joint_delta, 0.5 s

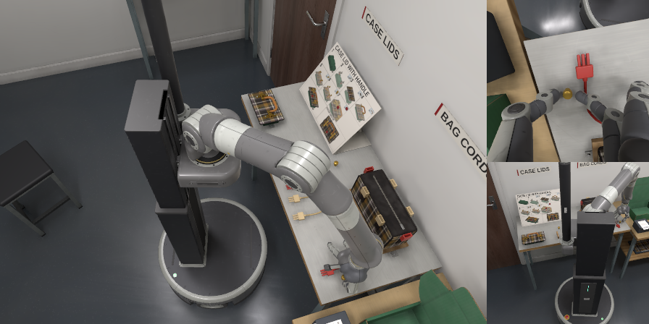R joints 44 60 13 91 -32 37 -122, 541 -327 855, 0 0 -100, -8 100 0, 28, tips 0 -27 176, 30 116 165, 0 24 178, -30 119 162. Torso joints 901. Base. Camera 189 -691 2164, -1 54 -84, 100 1 -1

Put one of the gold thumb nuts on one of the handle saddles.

R498504499499500494504497t500503500i500509493m500497500r500506494 B500500500
